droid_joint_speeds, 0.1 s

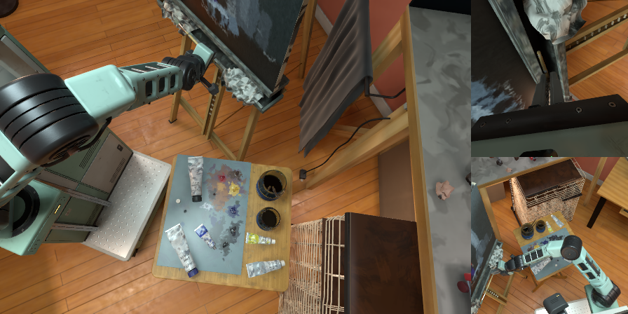R joints -34 48 35 97 135 6 115, 509 514 936, 4 79 -61, -31 -57 -76, 5. Torso joints 625. Camera 758 10 1617, -8 30 -95, 93 36 4

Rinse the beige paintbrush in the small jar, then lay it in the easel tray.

[0.00, 0.00, 0.00, 0.00, 0.00, 0.00, 0.00, 1.00, 0.000]
